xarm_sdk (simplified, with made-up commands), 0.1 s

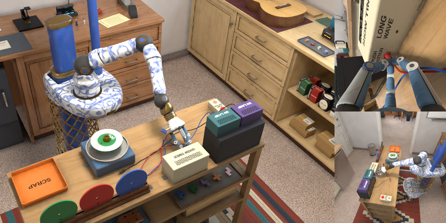R 685 155 56, 80 -1 -60, -58 26 -77, 2, tips 0 -4 146, 8 7 148, -10 7 147. Base. Camera 1574 -842 1385, -55 53 -64, 66 75 5
arm.set_servo_cartesian([685.5, 155.1, 55.7, -128.0, 11.7, -99.6])
arm.set_gripper_position(9)
arm.move_thumb(0.0, -3.8, 145.6)
arm.move_index(7.6, 7.0, 147.9)
arm.move_middle(-10.1, 6.9, 147.1)
base.move(0.0, 0.0, 0.0)

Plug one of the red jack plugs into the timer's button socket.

arm.set_servo_cartesian([695.7, 153.6, 53.5, -127.7, 11.8, -99.7])
arm.set_gripper_position(0)
arm.move_thumb(0.0, -0.9, 144.1)
arm.move_index(-2.1, -1.3, 142.2)
arm.move_middle(-1.6, 1.0, 142.7)
